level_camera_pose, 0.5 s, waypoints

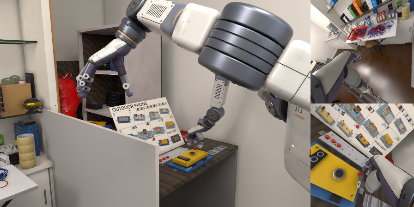R 199 454 1173, 0 100 0, -73 0 68, 5, tips 18 32 106, 18 62 108, 7 43 71, -10 41 61, -21 39 56. L -128 86 623, 0 100 0, 100 0 1, 96, tips 15 12 123, 21 -106 124, 4 -106 125, -13 -107 122, -28 -104 102. Base. Camera 1311, 0 18 98, 100 1 0
R550613543500600500427500568005t500500500i500500500m500500500r500500500l500500500 L468522406500600500600500501096t500500500i500500500m500500500r500500500l500500500 B500500500

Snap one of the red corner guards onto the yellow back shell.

R550614543500600500427500568000t500505500i501490499m499500504r500500505l500500504
